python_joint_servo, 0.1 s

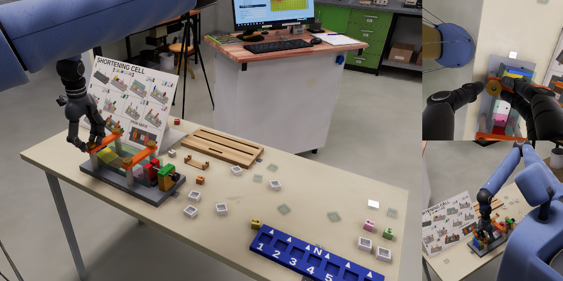R joints 104 26 -114 135 -70 -5 -170, 510 -70 137, 3 0 -100, 100 9 3, 33, tips 0 -28 176, 15 27 178, -15 27 178. Torso joints 786. Base. Camera -103 -865 727, 75 40 -53, 48 -88 2
arm.servo_j([1.816, 0.461, -1.987, 2.353, -1.214, -0.085, -2.969])
arm.gripper.move(0.033)
arm.move_thumb(0.000, -0.028, 0.176)
arm.move_index(0.015, 0.027, 0.178)
arm.move_middle(-0.015, 0.027, 0.178)
torso.move(0.786)
base.move(0.000, 0.000, 0.000)

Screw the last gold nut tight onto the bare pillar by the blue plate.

arm.servo_j([1.816, 0.462, -1.987, 2.354, -1.214, -0.085, -2.971])
arm.gripper.move(0.031)
arm.move_thumb(0.000, -0.026, 0.176)
arm.move_index(0.015, 0.024, 0.178)
arm.move_middle(-0.015, 0.025, 0.178)
